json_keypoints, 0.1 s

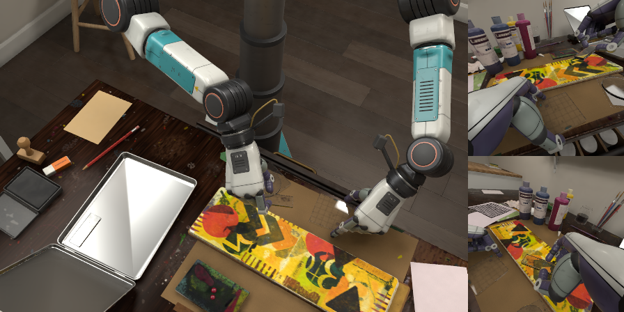R 468 -114 84, 15 40 -91, 94 -34 1, 2, tips 18 31 105, 19 63 105, 7 33 70, -8 29 64, -17 31 57. L 508 40 14, -34 -37 -87, -77 64 3, 48, tips 16 2 122, 16 -89 122, 7 -32 71, -8 -28 65, -17 -31 57. Camera 911 -291 896, -57 13 -81, 23 97 0
{"right": {"points": [450.4, -161.8, 192.9, 458.1, -110.4, 84.2, 478.8, -117.9, 84.3], "thumb": [18.4, 30.6, 104.6], "index": [18.9, 62.8, 105.0], "middle": [6.7, 32.5, 69.7], "ring": [-7.6, 28.9, 64.4], "little": [-17.0, 30.9, 56.8]}, "left": {"points": [548.5, 84.0, 117.8, 482.1, 61.7, 14.6, 534.2, 18.1, 12.9], "thumb": [15.7, 2.1, 122.2], "index": [15.6, -89.4, 122.2], "middle": [6.8, -32.3, 70.6], "ring": [-7.7, -27.6, 65.4], "little": [-16.9, -31.3, 56.6]}}

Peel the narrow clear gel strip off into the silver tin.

{"right": {"points": [441.5, -216.3, 195.1, 454.3, -165.2, 86.8, 472.5, -173.5, 86.9], "thumb": [18.3, 34.6, 101.4], "index": [20.2, 53.9, 100.0], "middle": [6.7, 32.6, 69.7], "ring": [-7.7, 29.1, 63.3], "little": [-16.2, 30.1, 58.3]}, "left": {"points": [549.9, 86.0, 138.3, 479.0, 67.1, 35.3, 540.9, 16.1, 33.3], "thumb": [14.7, 10.0, 122.2], "index": [15.6, -100.4, 120.2], "middle": [6.8, -34.3, 79.6], "ring": [-8.7, -28.6, 71.4], "little": [-16.9, -31.3, 60.6]}}
